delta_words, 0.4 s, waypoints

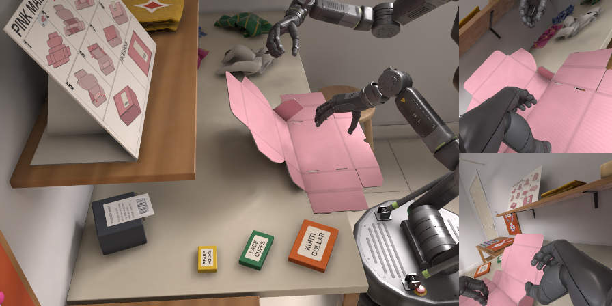R 162 740 1312, 12 52 -84, -89 -32 -33, 31, tips 15 24 124, 21 70 125, 4 70 125, -13 71 122, -28 73 110. L 292 867 1102, -16 99 2, 91 16 -39, 76, tips 15 -3 124, 21 -94 125, 4 -95 125, -13 -95 121, -28 -94 107. Base. Camera 1750, -2 66 75, 100 2 0

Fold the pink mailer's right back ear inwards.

R right 5 down 17 near 17 tipaway 10 ccw 11 tipleft 10 close 1t500500500i500500500m500500500r500500500l500501500 L left 38 down 59 near 46 tipnear 1 cw 7 tipright 9 close 28t500487500i500516500m500516500r500516500l500511502 B500500500
